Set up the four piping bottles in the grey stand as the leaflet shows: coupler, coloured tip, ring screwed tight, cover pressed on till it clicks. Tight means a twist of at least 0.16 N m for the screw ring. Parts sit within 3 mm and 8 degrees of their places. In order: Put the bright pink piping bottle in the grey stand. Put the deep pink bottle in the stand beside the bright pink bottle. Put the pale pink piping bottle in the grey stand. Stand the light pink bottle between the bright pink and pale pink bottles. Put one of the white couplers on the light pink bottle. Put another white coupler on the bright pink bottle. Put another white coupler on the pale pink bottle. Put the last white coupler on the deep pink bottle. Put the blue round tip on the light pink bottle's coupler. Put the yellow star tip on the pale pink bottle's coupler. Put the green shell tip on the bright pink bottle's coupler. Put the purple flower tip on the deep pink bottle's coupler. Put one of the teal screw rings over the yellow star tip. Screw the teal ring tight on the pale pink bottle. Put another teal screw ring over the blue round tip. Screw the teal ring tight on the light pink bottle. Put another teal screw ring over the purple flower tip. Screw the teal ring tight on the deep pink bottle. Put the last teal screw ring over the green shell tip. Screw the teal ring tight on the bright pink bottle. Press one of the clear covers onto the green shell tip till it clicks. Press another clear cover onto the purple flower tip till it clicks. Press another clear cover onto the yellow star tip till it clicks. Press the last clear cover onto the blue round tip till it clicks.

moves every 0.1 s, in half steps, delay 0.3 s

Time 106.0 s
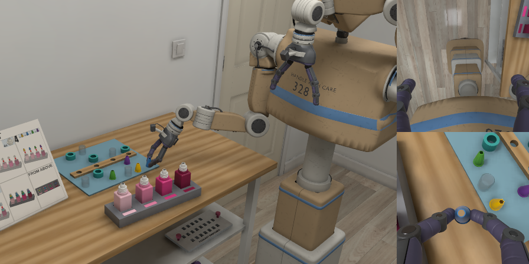C526 R472723627448584484470499595017t500482646i500516646e570683641 L580619559500600500429500571126t500575646i500426647e638549546

R511452402499476499500
R512456410499478501500
R511460423499480501500
R509470443499484499500
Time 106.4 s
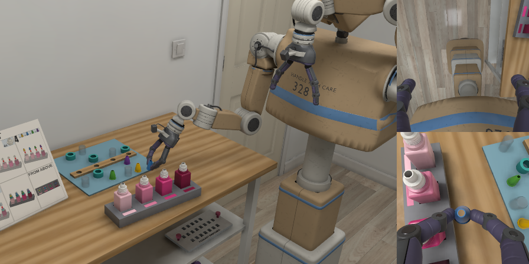C526 R475714607452584476454499589017t500482646i500516646e562683647 L580619559500600500429500571126t500575646i500426647e638549546

R508478459499490499500
R506488478
R504492493499498501500
hold
